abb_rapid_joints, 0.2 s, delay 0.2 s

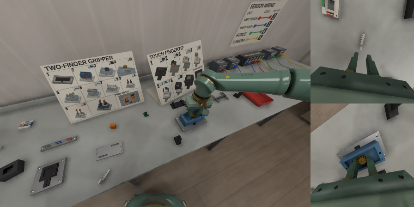R joints 104 40 -111 103 -116 85 -149, 494 -195 56, 0 0 -100, -11 99 0, 25. L joints 56 87 -59 47 125 -94 94, 322 761 71, 0 1 -100, -96 -28 0, 25. Torso joints 271. Base. Head 0 48. Camera 172 0 504, 67 0 -75, 0 -100 0
T_ROB_R: MoveAbsJ [104.1,40.3,-110.6,102.8,-116.2,85.2,-148.9], vmax, fine, tool0;
T_ROB_R: g_MoveTo 25.2;
T_ROB_L: MoveAbsJ [56.3,86.7,-58.7,47.3,125.0,-94.2,93.7], vmax, fine, tool0;
T_ROB_L: g_MoveTo 24.6;
Set_torso [270.9];
Set_base [0.0,0.0,0.0];
Set_head [-0.1,48.2];

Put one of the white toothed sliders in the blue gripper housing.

T_ROB_R: MoveAbsJ [104.0,40.1,-110.7,102.7,-116.2,85.3,-148.9], vmax, fine, tool0;
T_ROB_R: g_MoveTo 0.2;
T_ROB_L: MoveAbsJ [54.6,84.9,-59.5,47.7,124.1,-90.7,93.4], vmax, fine, tool0;
Set_base [0.0,0.1,0.0];
Set_head [0.0,48.2];
